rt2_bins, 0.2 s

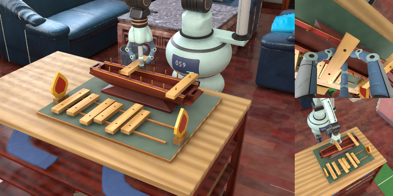R 454 -7 149, -5 2 -100, -1 100 2, 37, tips 0 -32 146, 19 13 144, -20 13 144. Base. Camera 1544 682 711, -75 -45 -49, -52 85 1

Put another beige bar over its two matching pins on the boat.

0 129 130 125 128 128 128 216 128 128 128 128 128 128 128 128 128 128 128 128
